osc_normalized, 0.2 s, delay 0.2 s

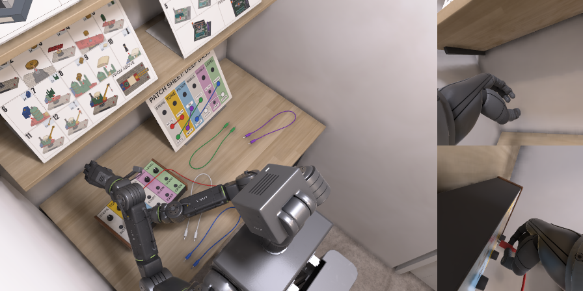R 545 125 884, 93 9 -35, -7 100 6, 1, tips 15 29 90, 16 46 91, 5 38 52, -9 36 46, -19 35 42. L 639 111 1127, 63 -26 -74, -76 -43 -49, 22, tips 13 -22 104, 18 -57 105, 3 -57 105, -10 -57 102, -23 -59 92. Base. Camera 36 285 2187, 30 -41 -86, -75 -66 6

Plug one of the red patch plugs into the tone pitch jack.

[0.003, 0.000, -0.031, 0.000, 0.000, 0.000, 1.00, 0.000, 0.000, 0.000, 0.000, 0.000, 0.000, 0.000, 0.000, 0.000, 0.000, 0.000, 0.000, 0.000, 0.000, 0.000, -0.003, 0.001, 0.002, 0.000, 0.000, 0.000, 0.46, 0.000, 0.000, 0.000, 0.000, 0.000, 0.000, 0.000, 0.000, 0.000, 0.000, 0.000, 0.000, 0.000, 0.000, 0.000, 0.000, 0.000, 0.000]
